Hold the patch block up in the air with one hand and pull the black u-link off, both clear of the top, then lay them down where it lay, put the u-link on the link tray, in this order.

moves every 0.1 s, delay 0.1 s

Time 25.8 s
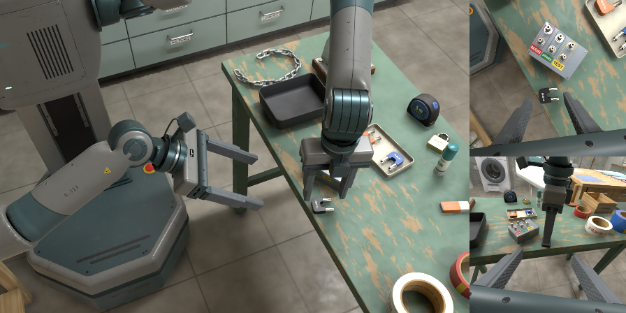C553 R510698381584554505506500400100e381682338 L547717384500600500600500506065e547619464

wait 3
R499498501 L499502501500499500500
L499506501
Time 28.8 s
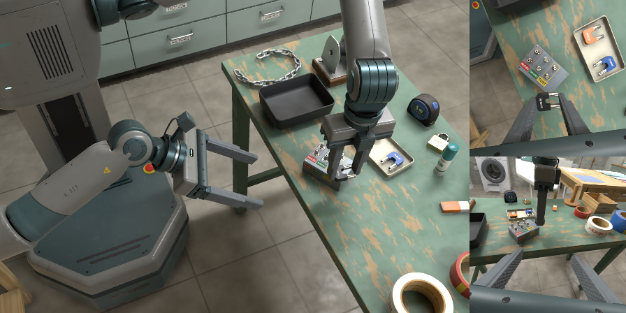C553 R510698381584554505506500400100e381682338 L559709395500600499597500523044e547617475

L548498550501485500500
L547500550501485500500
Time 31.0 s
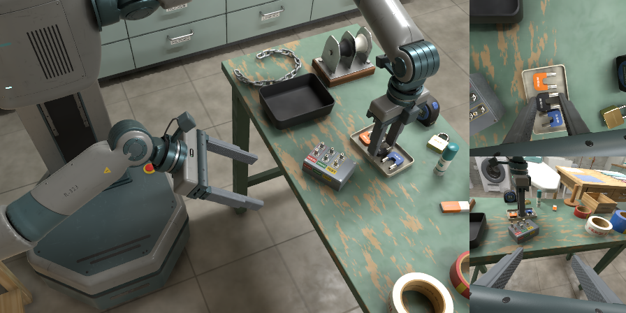C553 R511698381584554505506500400100e381682338 L587725422500600499587500550044e548636496

hold
hold
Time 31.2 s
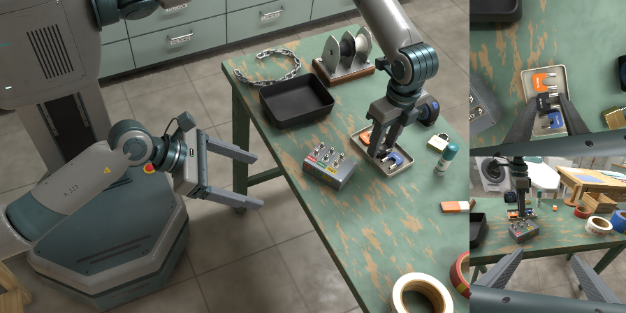C553 R510698381584554505506500400100e381682338 L587726422500600499587500550044e549636496

hold
L499499501
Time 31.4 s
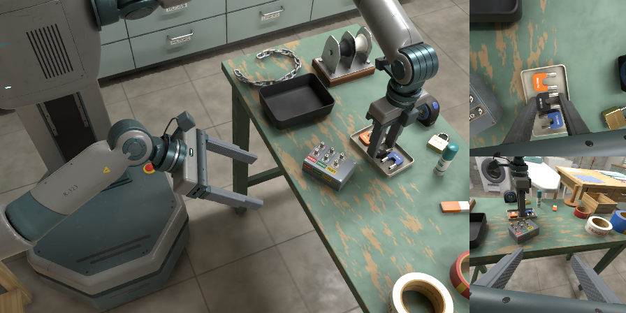C553 R510698381584554505506500400100e381682338 L587726422500600500587500550044e549636495

hold
hold
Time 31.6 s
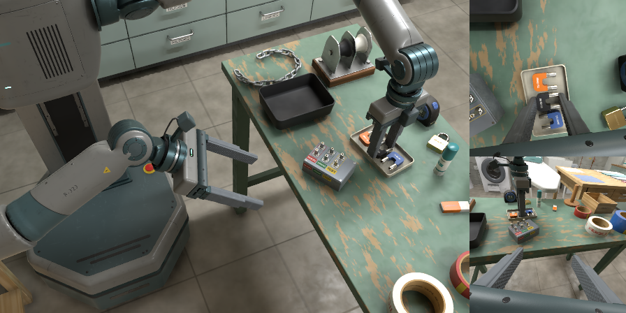C553 R510698381584554505506500400100e381682338 L587726422500600499587500550044e549636495

hold
L499498501
hold
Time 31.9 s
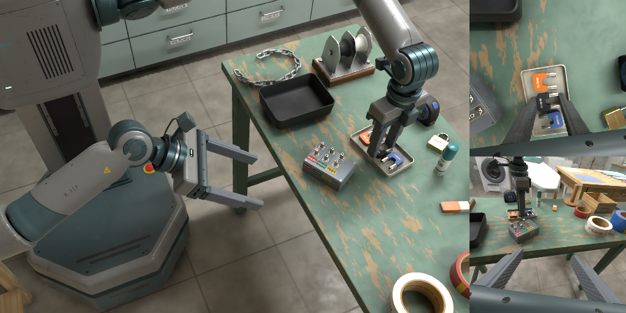C553 R510698381584554505506500400100e381682338 L588726422500600499587500550044e549636495

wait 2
L498498501500500500510
L498498501500500500505
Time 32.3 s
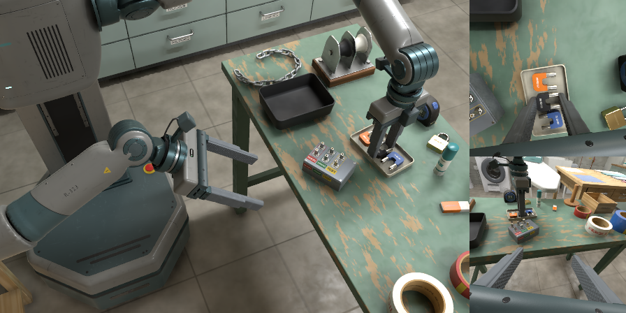C553 R511698381584554505506500400100e381682338 L588726422500600499587500550044e549636496

hold
hold
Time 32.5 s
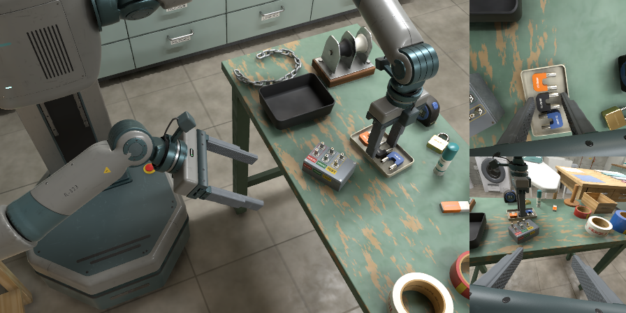C553 R511698381584554505506500400100e381682338 L588726422500600499587501550049e549636496

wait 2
L499496500
L498489501500500499500
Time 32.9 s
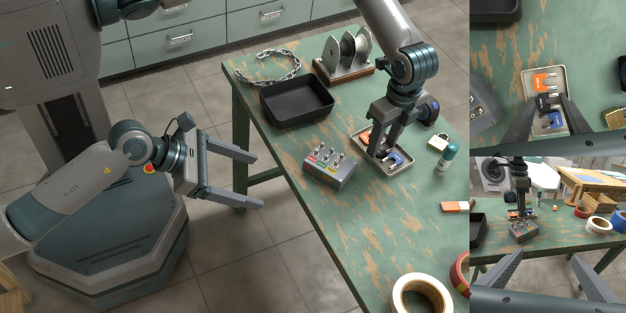C553 R511698381584554505506500400100e381682338 L587726422500600499587501550049e549636496

L497478501499500497540
L495467502498500494540
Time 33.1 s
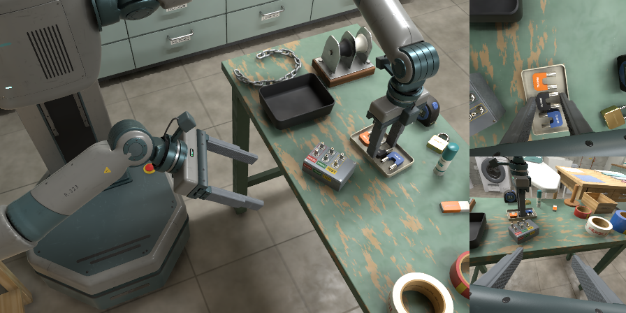C553 R511698381584554505506500400100e381682338 L588724422500600499587500550049e548636496

L493457502496500490540
L491452503495500487512
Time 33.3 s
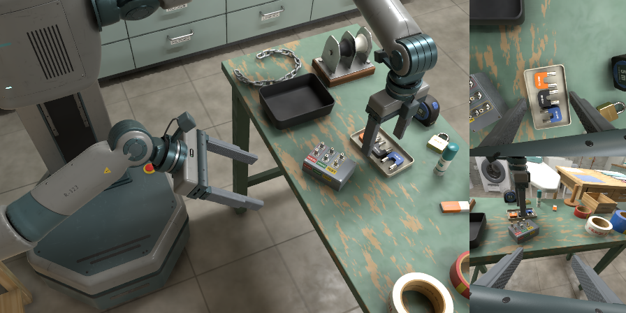C553 R511698381584554505506500400100e381682338 L587719422504600498587498550097e548638499

L490450503495500485500
L491456503495500485500
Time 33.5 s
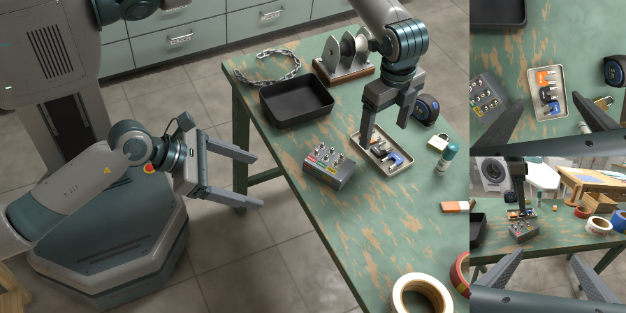C553 R510698381584554505506500400100e381682338 L586711422511599495586493550100e547645504

L492465503497499488500
L495477503498499492500
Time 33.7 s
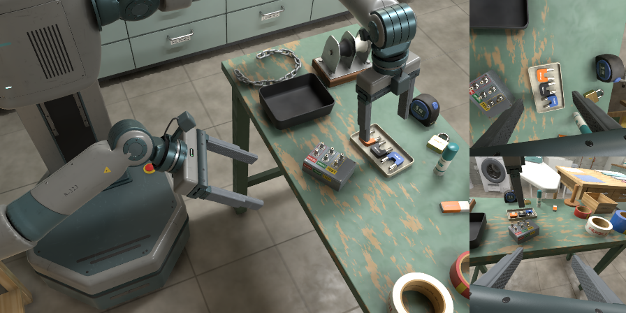C553 R510698381584554505506500400100e381682338 L584704423519598491586487550100e546654507

L497487503
hold
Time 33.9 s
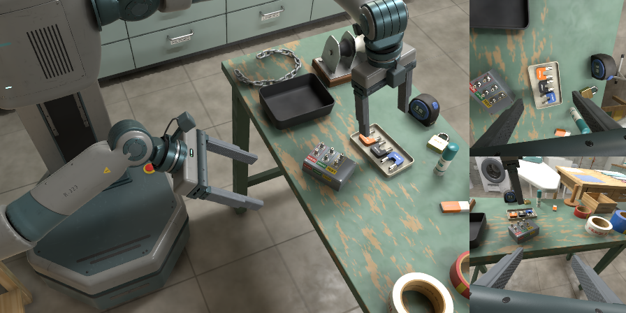C553 R510698381584554505506500400100e381682338 L584701423524597491585484551100e545658508

hold
hold
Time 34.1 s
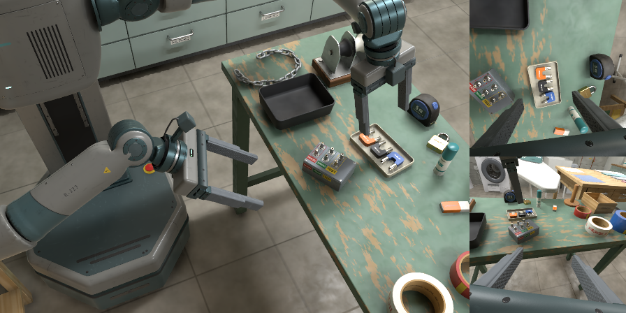C553 R510698381584554505506500400100e381682338 L584700423524597491584484551100e545658508

hold
hold
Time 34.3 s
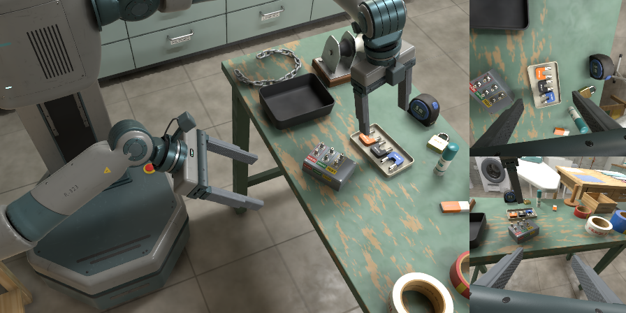C553 R511698381584554505506500400100e381682338 L584700423524597491584484551100e545658508

hold
hold
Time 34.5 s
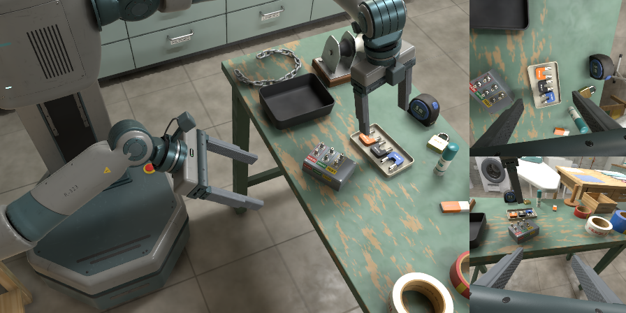C553 R511698381584554505506500400100e381682338 L584700423524597491584484551100e545658508

hold
hold
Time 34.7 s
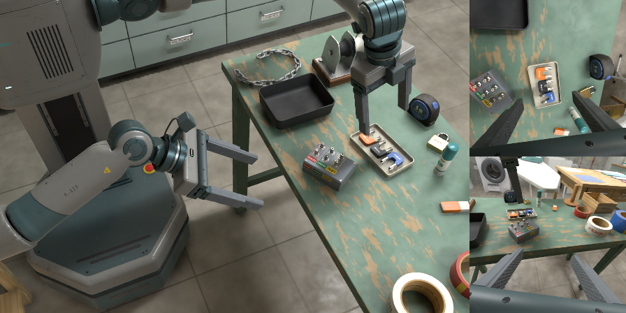C553 R511698381584554505506500400100e381682338 L584700423524597491584484551100e545658508

done
